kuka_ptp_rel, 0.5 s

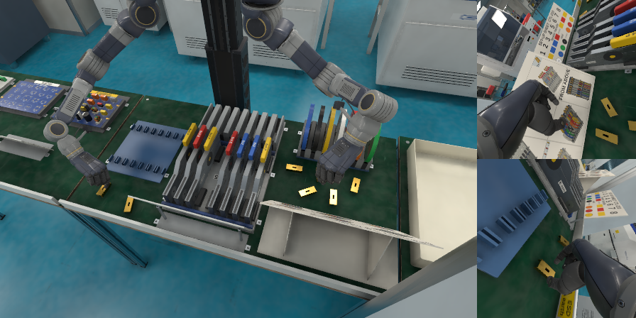R joints 54 56 -80 55 98 -63 -108, 569 -289 842, 34 -1 -94, 3 100 0, 17, tips 15 24 124, 15 69 125, 6 43 75, -10 40 66, -21 39 60. L joints 82 56 -50 77 76 -91 -69, 439 502 1003, 12 12 -99, -71 70 0, 17, tips 15 -24 124, 15 -69 125, 6 -43 74, -10 -40 66, -22 -39 60. Torso joints 640. Base. Camera 927 424 1716, -55 -23 -80, -29 95 -7

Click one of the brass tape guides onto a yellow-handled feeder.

R: PTP_REL {A1 -1.39, A2 -2.06, A3 0.69, A4 -3.32, A5 -0.35, A6 1.41, A7 -2.69}
R: GRIP(17.3)
L: GRIP(17.8)
